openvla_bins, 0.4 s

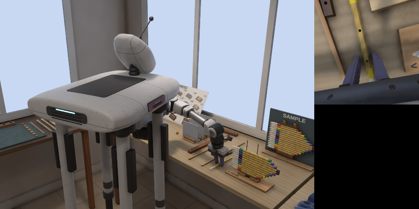R 355 334 1663, 17 88 45, 64 25 -73, 26. Base. Camera 1665, -1 -94 -33

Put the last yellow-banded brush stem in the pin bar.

128 128 128 128 128 128 1 128 128 128
